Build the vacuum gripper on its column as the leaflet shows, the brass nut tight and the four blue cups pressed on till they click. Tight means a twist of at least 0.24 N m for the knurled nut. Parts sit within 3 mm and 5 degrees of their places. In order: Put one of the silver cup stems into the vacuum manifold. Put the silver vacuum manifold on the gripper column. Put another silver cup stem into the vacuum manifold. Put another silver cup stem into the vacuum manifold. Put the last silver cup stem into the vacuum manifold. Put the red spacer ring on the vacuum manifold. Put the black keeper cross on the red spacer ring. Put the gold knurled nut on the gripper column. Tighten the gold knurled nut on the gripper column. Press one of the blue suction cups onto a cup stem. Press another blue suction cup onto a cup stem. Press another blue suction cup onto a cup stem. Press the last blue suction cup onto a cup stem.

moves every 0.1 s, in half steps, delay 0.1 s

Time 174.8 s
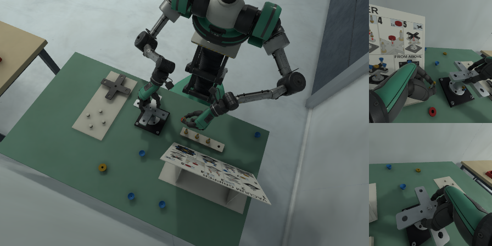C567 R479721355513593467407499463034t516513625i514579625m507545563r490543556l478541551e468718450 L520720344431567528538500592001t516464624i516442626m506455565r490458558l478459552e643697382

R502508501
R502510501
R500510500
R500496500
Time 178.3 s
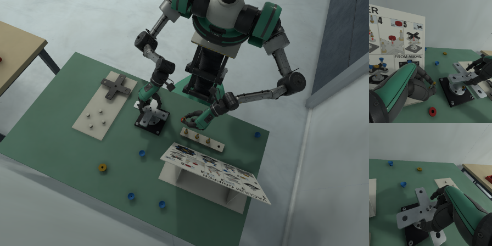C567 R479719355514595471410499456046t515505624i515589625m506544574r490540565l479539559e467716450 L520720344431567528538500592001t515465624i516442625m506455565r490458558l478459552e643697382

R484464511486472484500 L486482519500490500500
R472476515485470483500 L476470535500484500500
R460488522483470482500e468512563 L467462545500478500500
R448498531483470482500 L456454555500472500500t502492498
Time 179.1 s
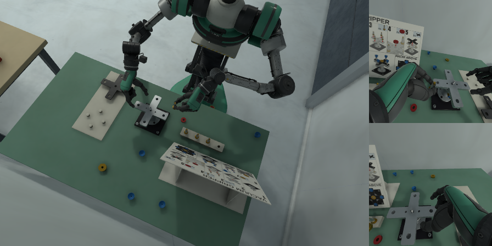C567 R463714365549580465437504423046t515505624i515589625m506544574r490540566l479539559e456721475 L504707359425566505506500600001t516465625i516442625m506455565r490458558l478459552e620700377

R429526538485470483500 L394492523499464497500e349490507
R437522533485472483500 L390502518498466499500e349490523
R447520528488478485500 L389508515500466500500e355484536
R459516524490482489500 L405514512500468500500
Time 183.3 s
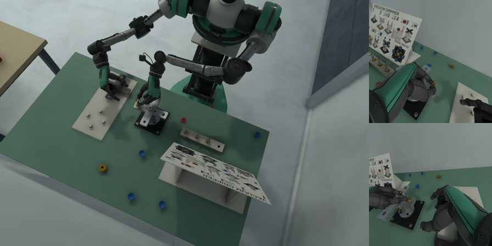C567 R443721376571564471462500408046t515505624i515589625m506544574r490540566l479539559e456722481 L465716363432566469459500591001t516464624i516442625m506455565r490458558l478459552e571688389

L498502499500500496500
L498502499503500492500
L498500499504500490500
L497498501502500489500
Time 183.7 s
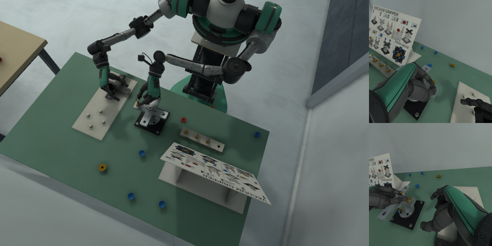C567 R443721376571564471462500408046t515505624i515589625m506544574r490540566l479539559e456722481 L465716363435570470459501591001t515464624i516442625m506455565r490458558l478459552e570687389

L497498501502500489500
L496498500502498489500
L496500500504500490500
L497502501503500492500
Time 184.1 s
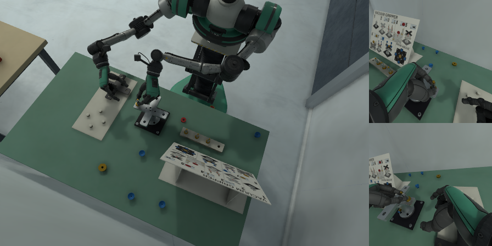C567 R443721376571564471462500408046t515505624i515589625m506544574r490540566l479539559e456722481 L465715363440575471459502591001t515464624i516442625m506455565r490458558l478459552e567685391

L498506499
L498510499
hold
hold
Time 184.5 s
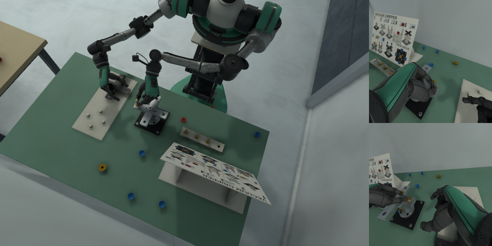C567 R443721376571564471462500408046t515505624i515589625m506544574r490540566l479539559e456722481 L465717363442576471459503591000t515460623i517447624m506455565r490458558l478459552e567686392

L499500502t500498500
Lt500498499
Lt500502502i500499502m500501510r501502508l501502507
Lt500500502i500500502
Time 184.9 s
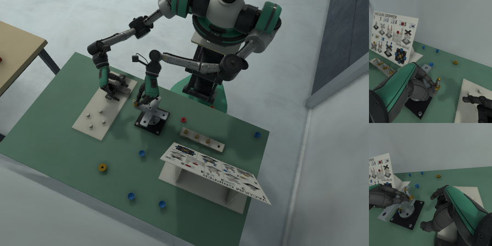C567 R443721376571564471462500408046t515505624i515589625m506544574r490540566l479539559e456722481 L465717363442576471459503591000t515460623i517447625m506456567r490459559l479460554e567686392

Lt500499501i500502501
L503498499t500497500m500500502l500500502
L504494500t500495498i501507498m500500499l500500499
L503492502t501492498i502510497m500500497r500500497l500500497
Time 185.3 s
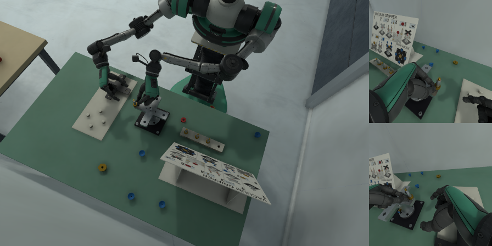C567 R443721376571564471462500408046t515505624i515589625m506544574r490540566l479539559e456722481 L465716363442576471459503591000t515460624i516448626m506456574r491460566l479461559e567686392

Lt501492497
Lm500500497r500500497l501500497
Lm500500497r500500497l501499498
Lm500500497l501499498
L502498501499500502500t500494498i500505498l500500499
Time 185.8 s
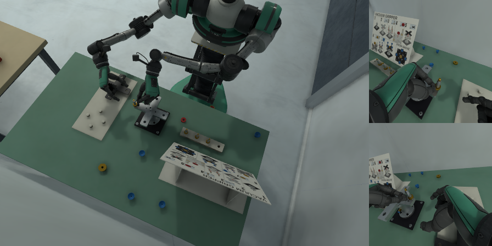C567 R443721376571564471462500408046t515505624i515589625m506544574r490540566l479539559e456722481 L465716363442576471459503591000t515460624i517449625m506456569r491460561l479460555e567685392

L502494501500502504500t500503500i499496500m500500502r499500502l500500501
L503492499499502506500t500513500i498485500m500500505r499499504l500501504
L504490500499504509500t500516500i498482500m500500505r500500504
L504490500498504511500m500500502r500499503l500500503
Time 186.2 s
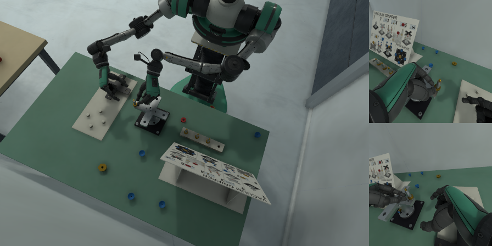C567 R443721376571564471462500408046t515505624i515589625m506544574r490540566l479539559e456722481 L465714364438573472460502592008t515470624i516437625m506456573r490460564l479461558e569686390

L504488500497504512500t500506500m500500501r500500502
L503490502498504511500i500498500l500500501
L503490499499504509500
L503494499499504506500
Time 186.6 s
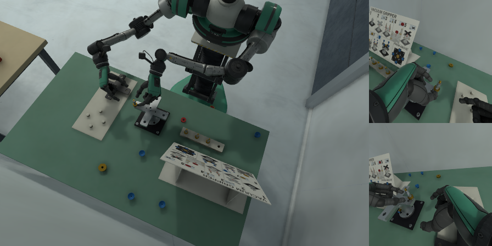C567 R443721376571564471462500408046t515505624i515589625m506544574r490540566l479539559e456722481 L466712364432568473463500593017t515476624i515431626m507456574r490460566l479461559e573687387

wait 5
L500498500
hold
hold
hold
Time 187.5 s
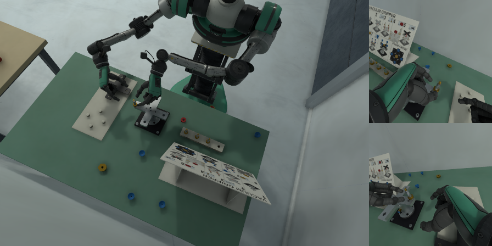C567 R443721376571564471462500408046t515505624i515589625m506544574r490540566l479539559e456722481 L466712363431567473464500593017t515476624i515431626m507456574r490460566l479461559e573687387

L494502499t500499500i500501500
L487506494
L484508492
L484506492500498500500
L486502496
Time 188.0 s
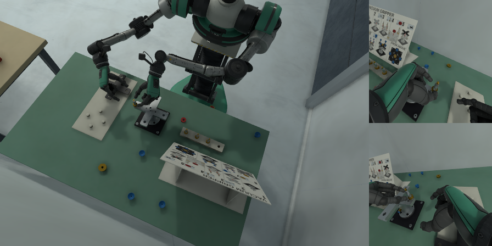C567 R443721376571564471462500408046t515505624i515589625m506544574r490540566l479539559e456722481 L463713362431567473463500593016t515475624i515431626m507456574r490460566l479461559e571687389

L489500495
hold
L498500499
hold
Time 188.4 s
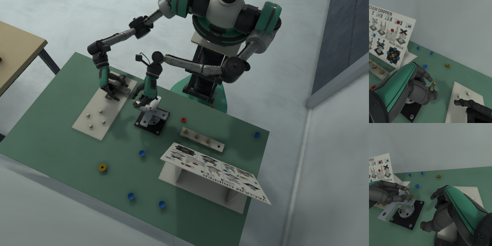C567 R443721376571564471462500408046t515505624i515589625m506544574r490540566l479539559e456722481 L461713361431567472463500593016t515475624i515431626m507456574r490460566l479461559e569687390

Lt500495500i500505500
hold
Li500506500
Lt500496500i500506500
Lt500496500i501506500
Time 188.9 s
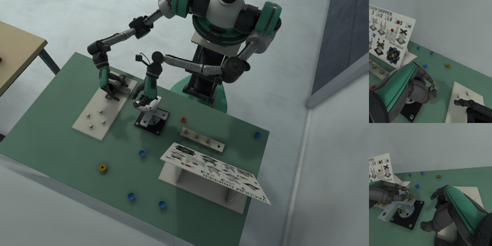C567 R443721376571564471462500408046t515505624i515589625m506544574r490540566l479539559e456722481 L461713361431567472463500593009t515470624i515437626m507456574r490460566l479461559e569687390

Lt500496500i501506500
Lt500496500i501506500
Lt500496500
Lt500497499i500505498
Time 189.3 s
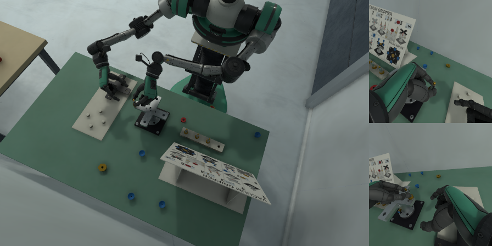C567 R443721376571564471462500408046t515505624i515589625m506544574r490540566l479539559e456722481 L461713361431567472463500593002t515467625i516443626m506456574r490460566l479461559e569687390

Lt500493498i501508497m500500497r500500497l500500498
Li501507497l501500497
Lt501491498i501508498m500500497r500500497
Lm500500497r500500497l501499497
